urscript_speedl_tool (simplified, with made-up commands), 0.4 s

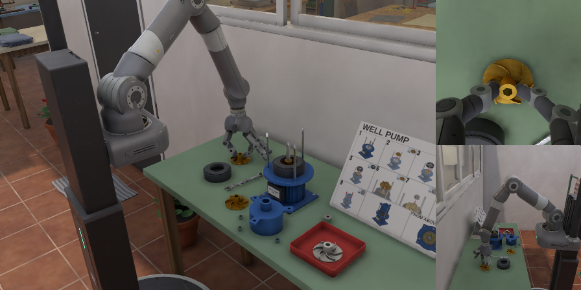R 26 857 1598, 0 100 0, 95 0 -32, 20, tips 0 -24 176, 30 114 166, 0 20 177, -30 116 164. Camera 891, -4 45 89, 100 8 0

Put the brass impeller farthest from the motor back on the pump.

speedl(in_tool([-0.001, -0.001, -0.007, 0.00, 0.00, 0.00]), a=5)
rq_move(246)
set_thumb([0.000, 0.003, -0.001])
set_index([0.000, -0.011, 0.007])
set_middle([0.000, -0.002, -0.001])
set_ring([0.000, -0.019, 0.013])
